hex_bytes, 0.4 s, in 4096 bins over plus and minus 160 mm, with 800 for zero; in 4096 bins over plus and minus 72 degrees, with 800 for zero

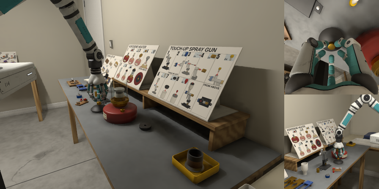R -266 325 979, 0 100 0, 20 0 -98, 37, tips 0 -26 147, 25 -8 146, 16 21 147, -16 21 146, -26 -8 147. Camera 402, 0 30 95, 100 1 0

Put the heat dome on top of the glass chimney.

807806925800800800E5E8008708007848277FD7B178F7FF84579E80186A8237FA
